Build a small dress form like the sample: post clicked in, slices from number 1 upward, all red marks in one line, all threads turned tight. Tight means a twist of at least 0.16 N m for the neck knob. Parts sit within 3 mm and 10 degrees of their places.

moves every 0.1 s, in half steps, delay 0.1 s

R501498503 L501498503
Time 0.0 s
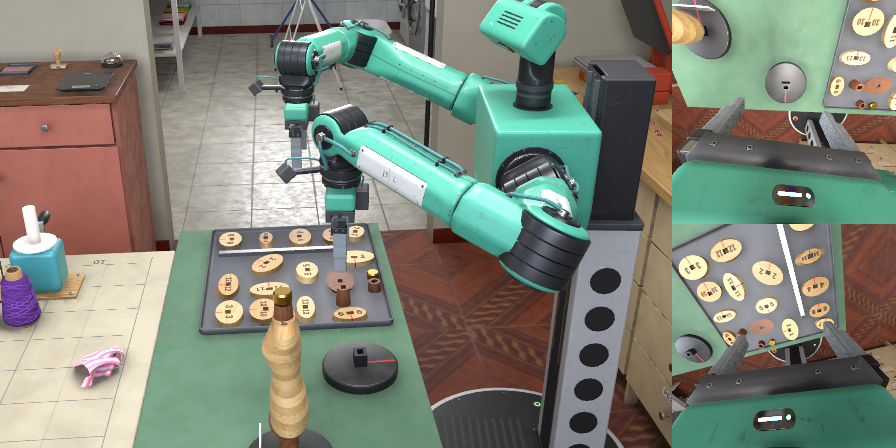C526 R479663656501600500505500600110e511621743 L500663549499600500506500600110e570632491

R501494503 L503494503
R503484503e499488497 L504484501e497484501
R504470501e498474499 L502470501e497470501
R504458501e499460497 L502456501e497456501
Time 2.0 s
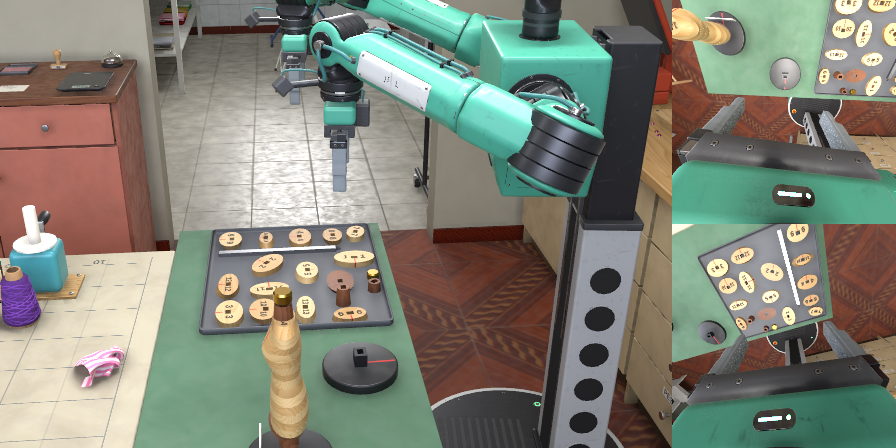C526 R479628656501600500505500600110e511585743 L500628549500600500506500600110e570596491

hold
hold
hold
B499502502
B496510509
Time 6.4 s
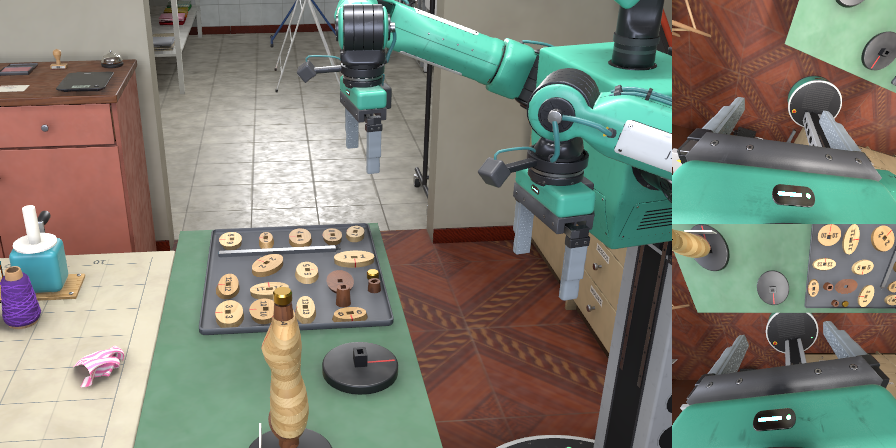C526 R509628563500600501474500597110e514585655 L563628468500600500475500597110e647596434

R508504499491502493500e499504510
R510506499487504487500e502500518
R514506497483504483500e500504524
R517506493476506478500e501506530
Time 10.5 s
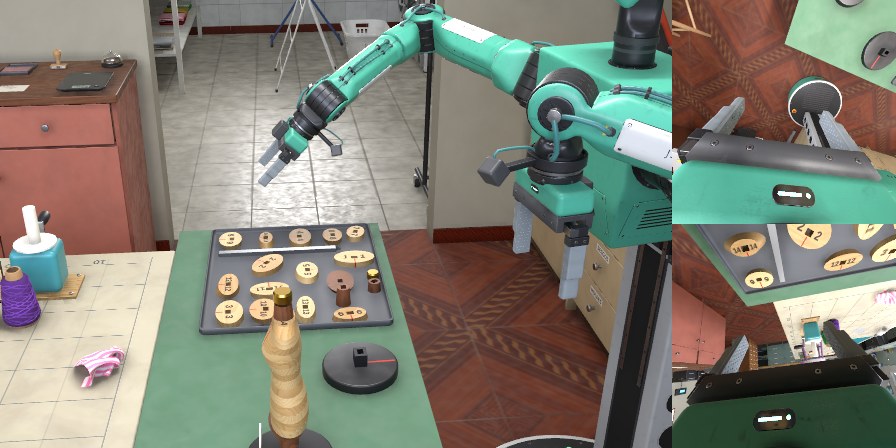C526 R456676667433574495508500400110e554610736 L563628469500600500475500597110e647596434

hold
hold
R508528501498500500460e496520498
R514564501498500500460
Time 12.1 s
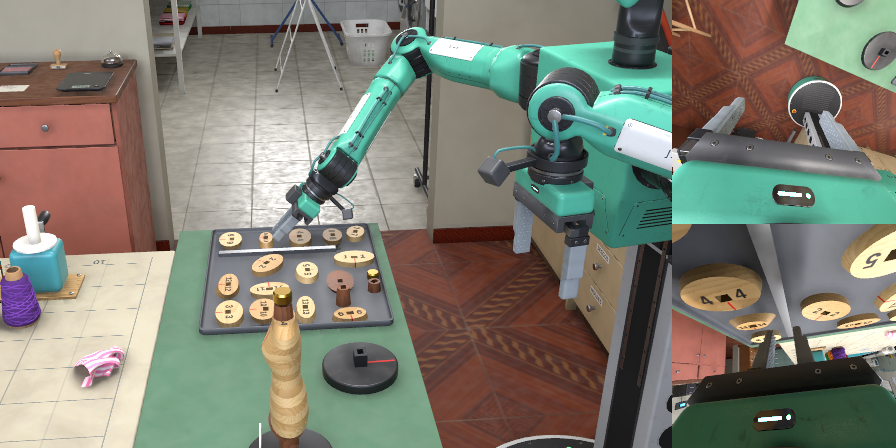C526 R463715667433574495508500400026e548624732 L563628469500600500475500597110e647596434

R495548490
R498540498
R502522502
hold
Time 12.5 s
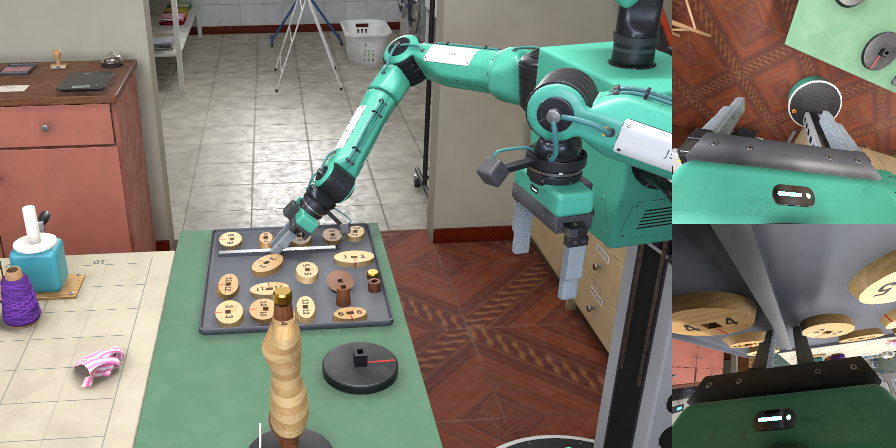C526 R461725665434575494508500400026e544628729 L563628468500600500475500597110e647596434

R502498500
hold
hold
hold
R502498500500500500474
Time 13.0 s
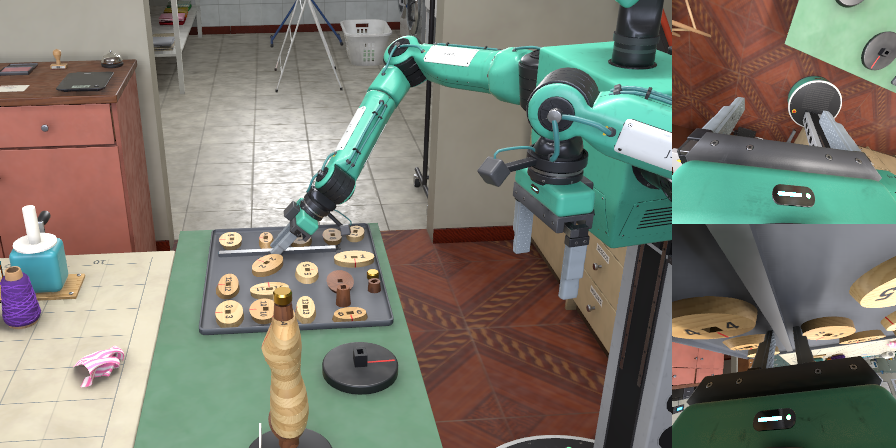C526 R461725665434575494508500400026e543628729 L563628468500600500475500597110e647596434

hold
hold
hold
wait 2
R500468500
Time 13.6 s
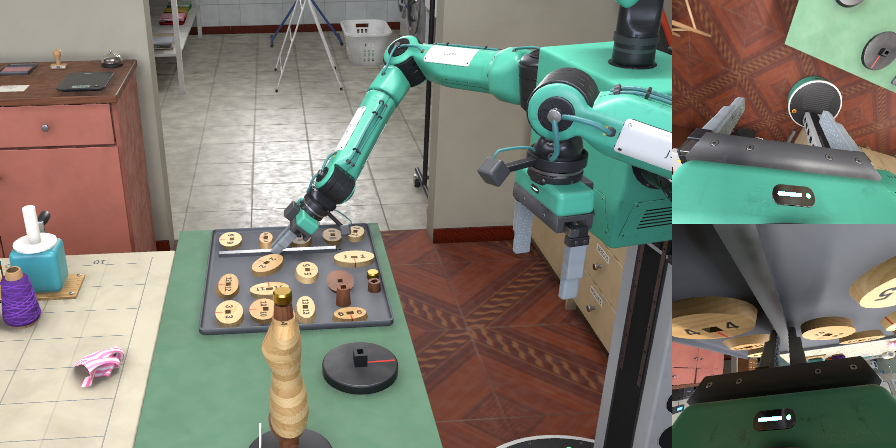C526 R462725665434575494508500400013e543628729 L563628469500600500475500597110e647596434

R502434498498502500500
R509406487494512497500
R518398474491522491500
R523410460487534485500e485468491
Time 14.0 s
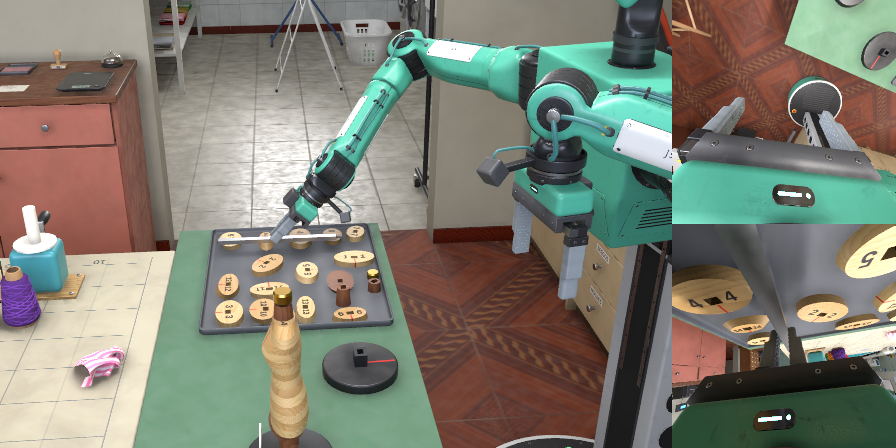C526 R462714664434575495505498400013e546624731 L563628469500600500475500597110e647596434

R528432449482542481500e470474474
R529450443480546480500e461480465
R531458443482546479500e457484461
R531460443482546479500e456484460
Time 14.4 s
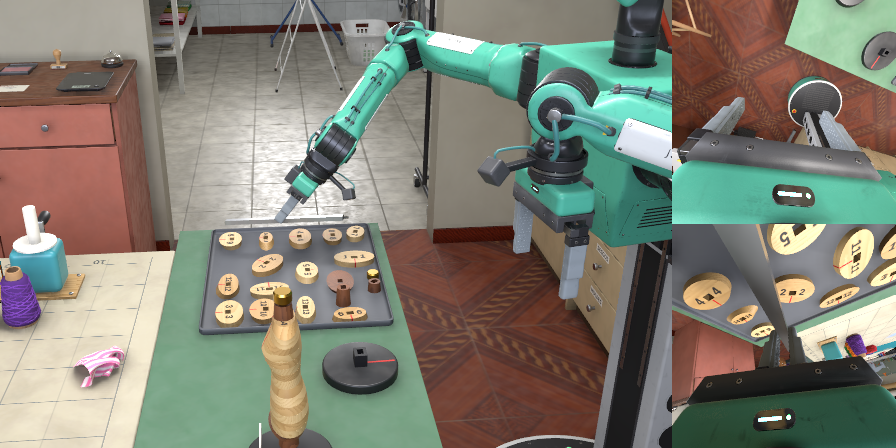C526 R467699655444583503477487404013e542619728 L563628468500600500475500597110e647596434

R533458443480546480500
R533460443480546480500
R531462441480546480500
R531462439480546480500
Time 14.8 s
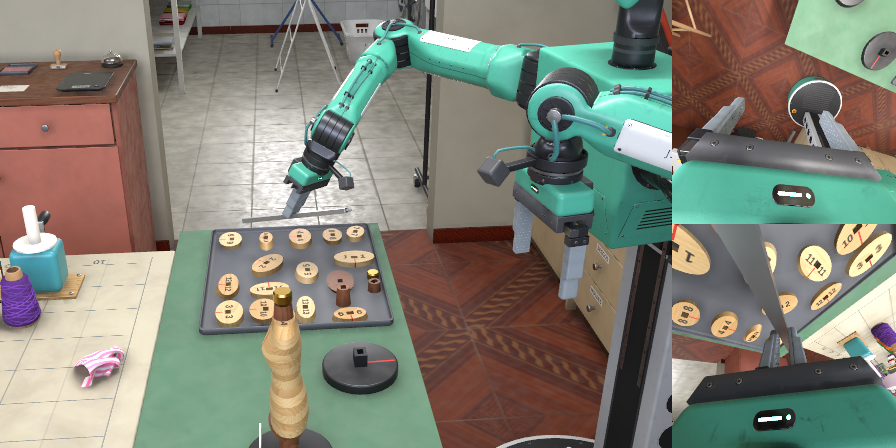C526 R474691643458591508445481419013e535616721 L563628468500600500475500597110e647596434

R531464439480544482500
R533464439479546484500e473488466
R533468439477546486500e475486464
R531472435475546488500
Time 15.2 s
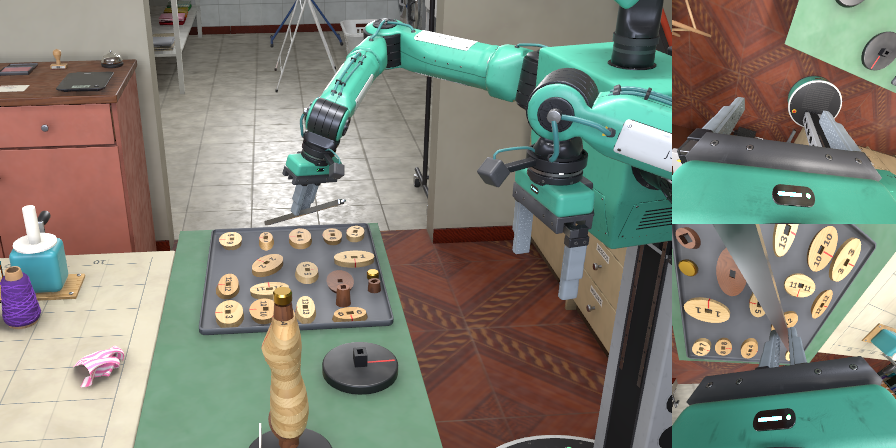C526 R480683630473596506419481445013e528614713 L563628468500600500475500597110e647596434

R531476433475546492500
R531478433475546494500
R530482431476546496500
R530486431474546498500
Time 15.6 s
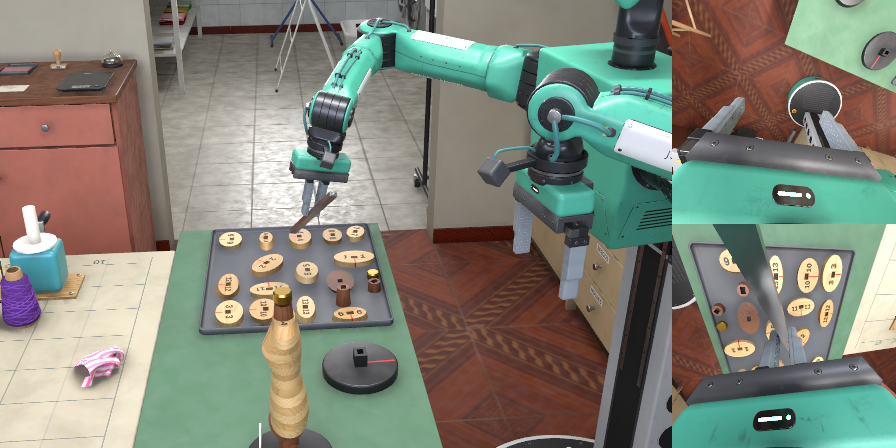C526 R486678616480598497404480478013e524613707 L563628468500600500475500597110e647596434

R528488431472546500500
R528490431472546502500e484504471
R528490429474546504500
R528492429474546506500
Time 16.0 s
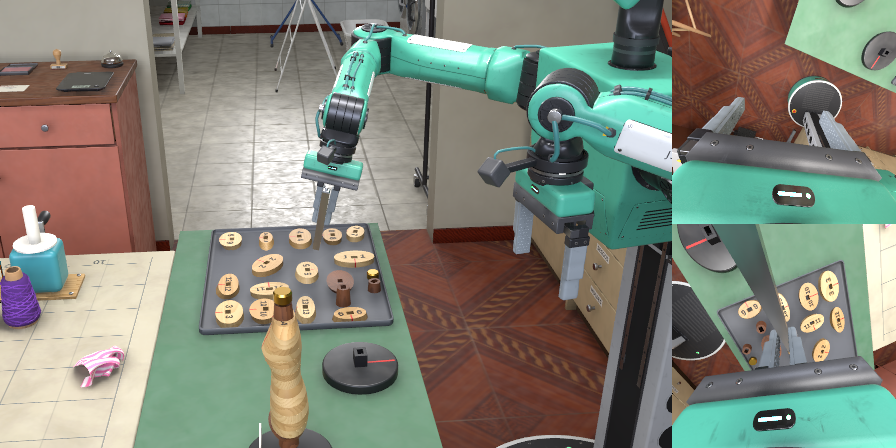C526 R491676602477596485403479515013e521614701 L563628468500600500475500597110e647597434

R524494432475546508500
R527500434475546508500
R525500434475546510500
R525502434475546512500
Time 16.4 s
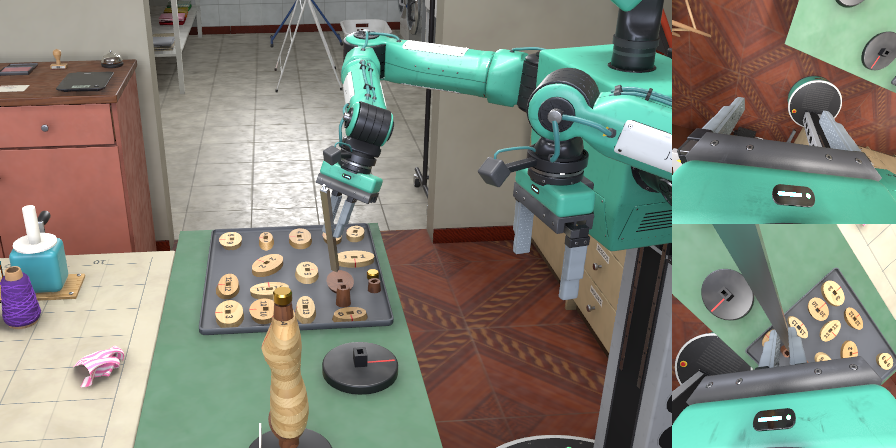C526 R497676587466592478415480550013e516617692 L563628468500600500475500597110e646597434

R525502434475546514500
R527504436477546514500
R525506436477546516500e478530406
R523508438477546516500e483530397
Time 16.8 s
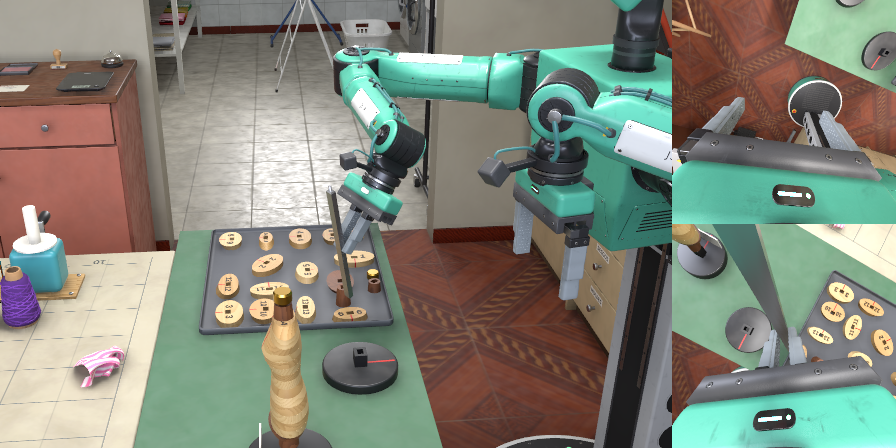C526 R502676573450584477438485577013e510622676 L563628468500600500475500597110e646597434

R525508440477546516500e489532393
R525512440479546518500
R523510442481544518500
R522508452483538515500
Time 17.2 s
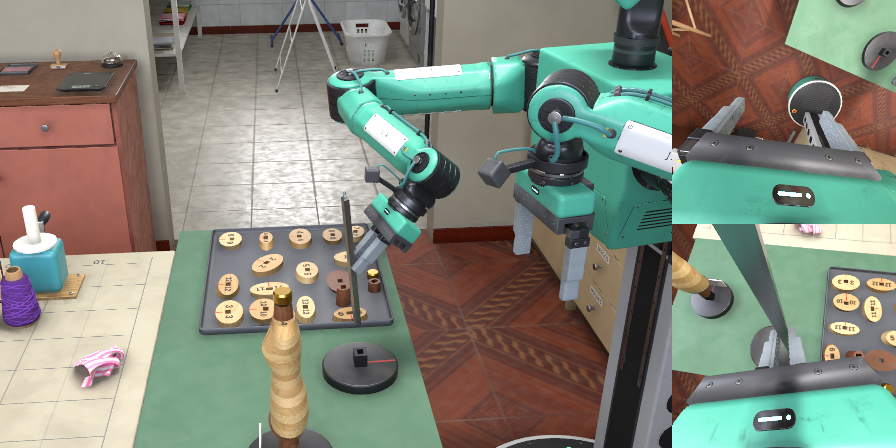C526 R506679559434574484469493595013e508629654 L563628468500600500475500597110e647596434

R517504466487528511500
R511502485493516507500
R504498498
hold
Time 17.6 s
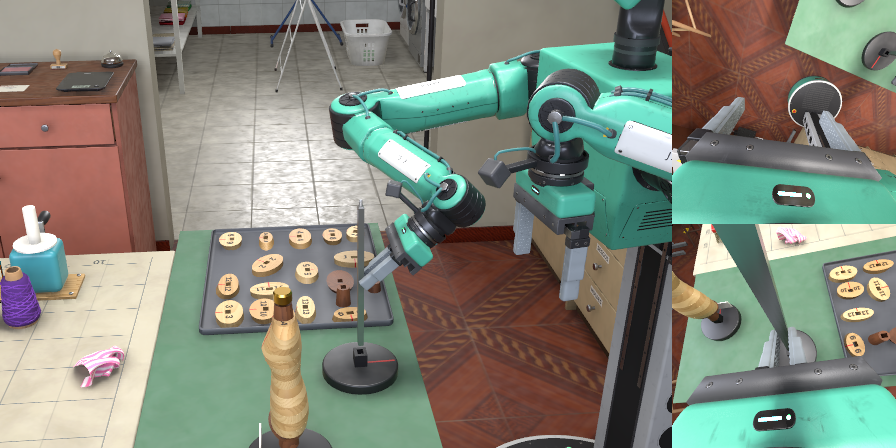C526 R509680551426567493490500600013e509635639 L563628468500600500475500597110e646596434

hold
R502498502
hold
hold
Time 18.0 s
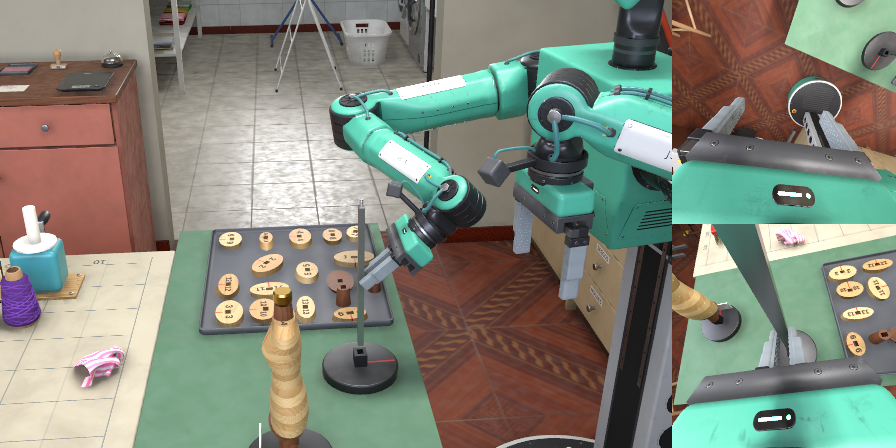C526 R509680551426567493491500600013e509635638 L563628468500600500475500597110e646596434

R500498504
hold
hold
hold
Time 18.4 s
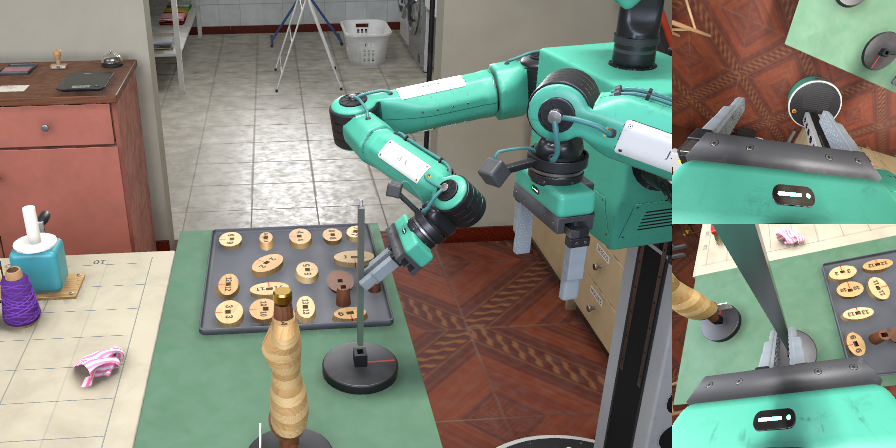C526 R509680551426567493490500600013e509635639 L563628468500600500475500597110e647596434

R502508504
R502516504500498500500e500502502
hold
R500502504
hold
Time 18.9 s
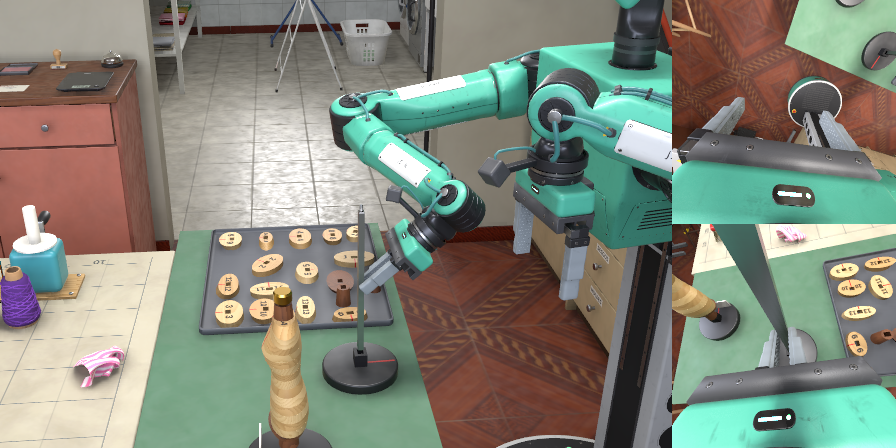C526 R509683551426567492490500599013e510636639 L563628468500600500475500597110e647596434

R502498502
R502498502
R502502502
R502506502
R502508502
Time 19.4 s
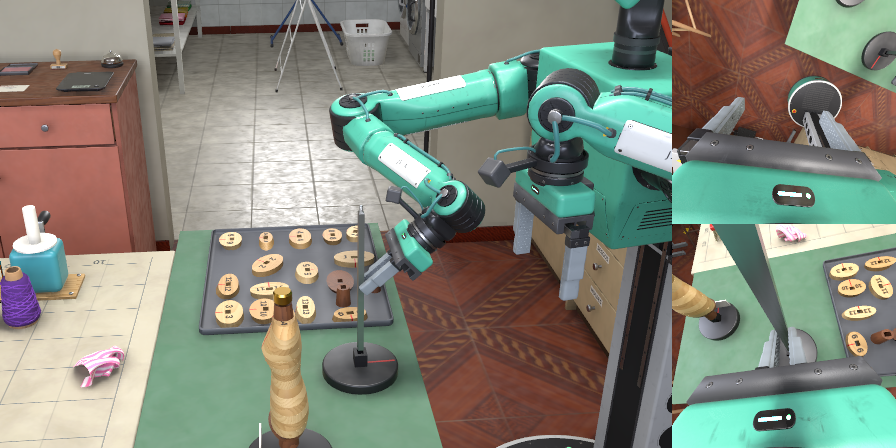C526 R509683551426567492490500599013e510636639 L563628468500600500475500597110e647596434

R502508502
R502508502
R500510502
R500510502
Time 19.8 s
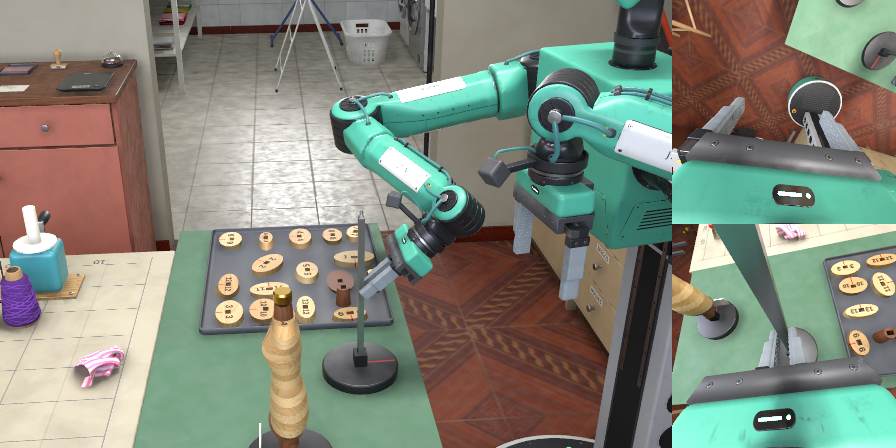C526 R509685551426567493490500599013e510637639 L563628468500600500475500597110e647596434

R502508504
R502508504
R502510502
R502510502
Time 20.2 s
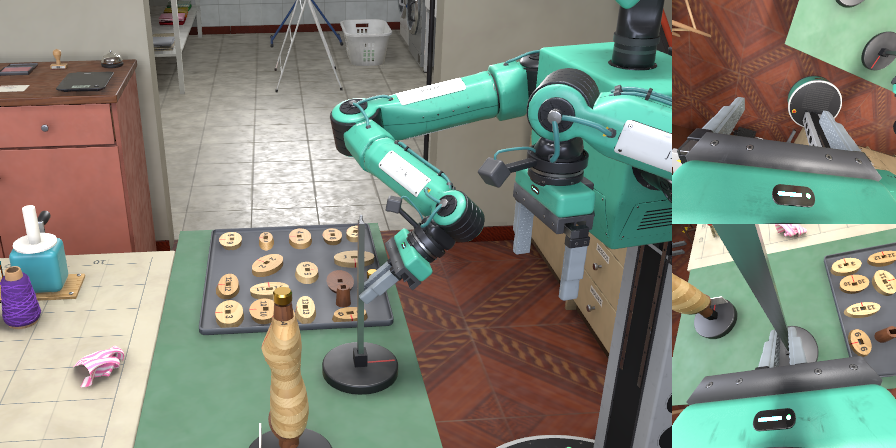C526 R509688551426567492490500599013e510639639 L563628468500600500475500597110e647596434

R502508502
R502508502
R502508502
R502508504
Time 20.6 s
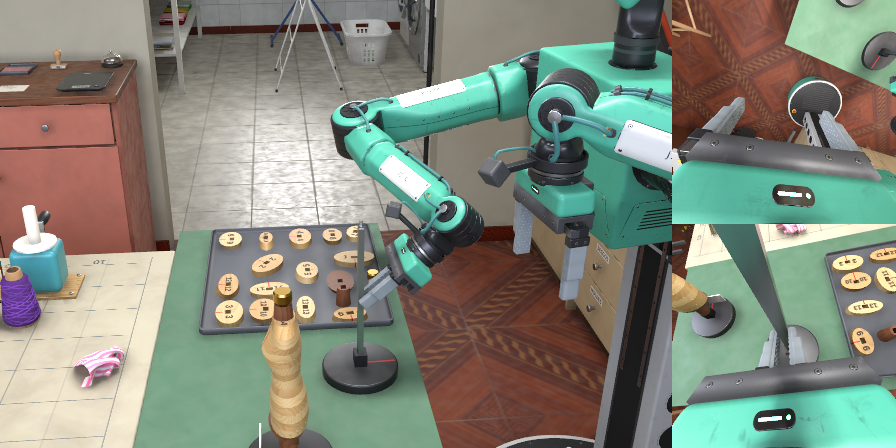C526 R509690551426567493490500599013e510640639 L563628468500600500475500597110e647596434

R500514504
R500518502
R500520502
R500500502500500498500
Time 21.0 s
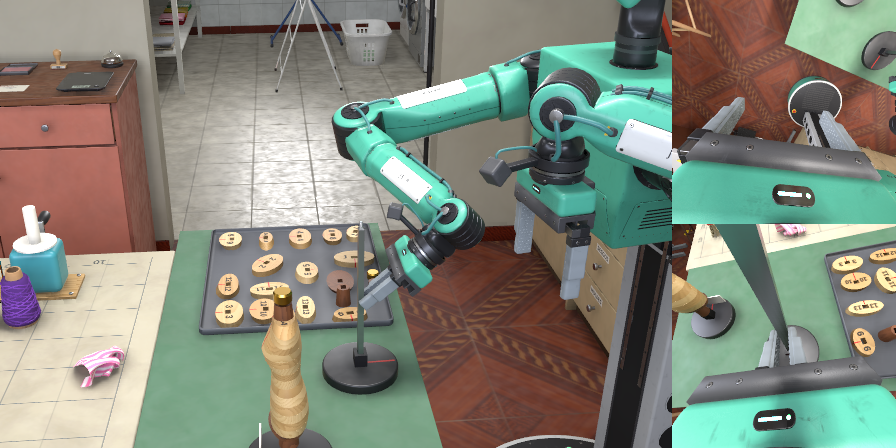C526 R509691552425566492490500599013e511641639 L563628468500600500475500597110e646596434

hold
hold
hold
hold
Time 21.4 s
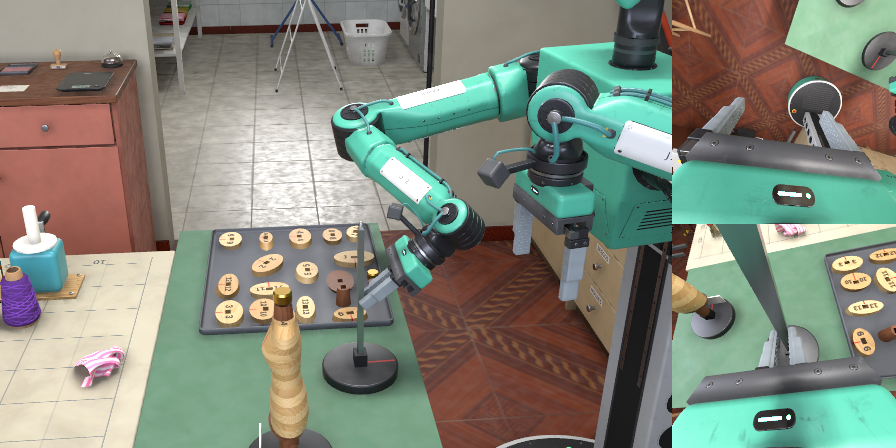C526 R509691552425566492490500599013e511641639 L563628468500600500475500597110e646596434

hold
R502498500499498494500
R504496500499498492500
hold
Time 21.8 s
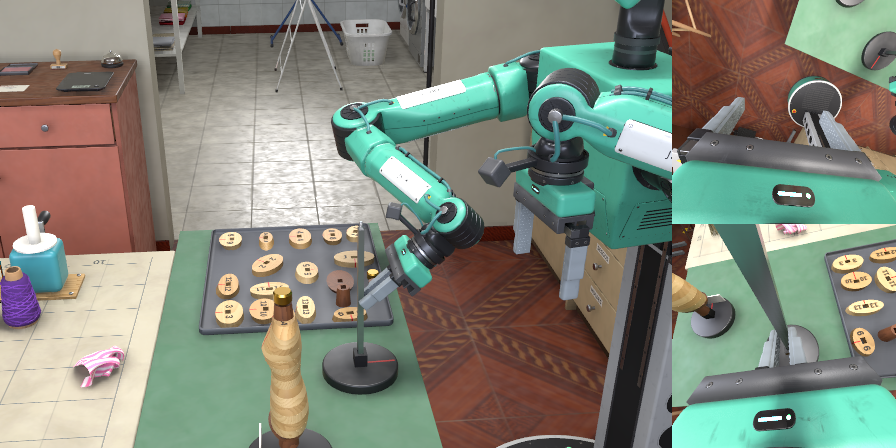C526 R509691552426567492489500599013e510641639 L563628468500600500475500597110e646596434

hold
hold
R502494500
hold
R502492500
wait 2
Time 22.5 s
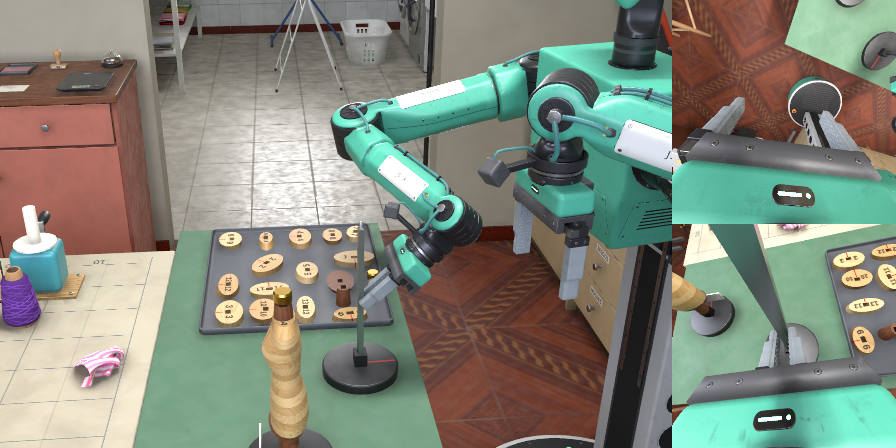C526 R509691552428569492489500599013e510641640 L563628468500600500475500597110e647596434

R502494500500500500521
R502496500
hold
hold
hold
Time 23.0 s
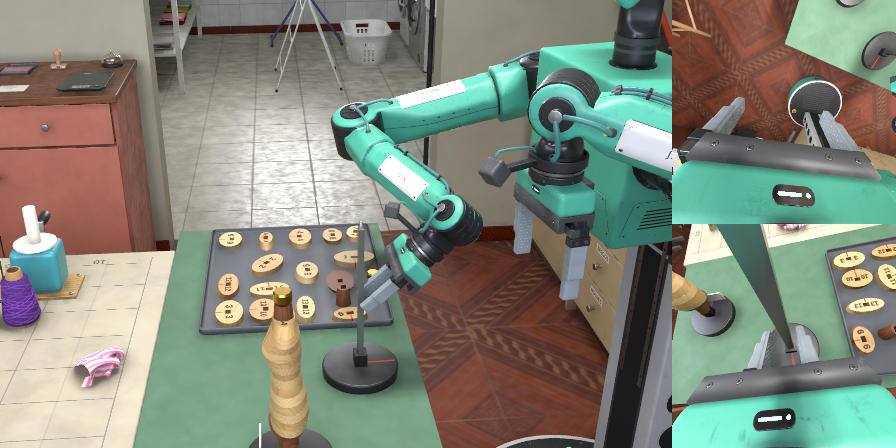C526 R510690551428569492489500599034e510641639 L563628468500600500475500597110e647596434

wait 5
R502498504
hold
hold
hold
R531496507
R560496517500500500507e503510490
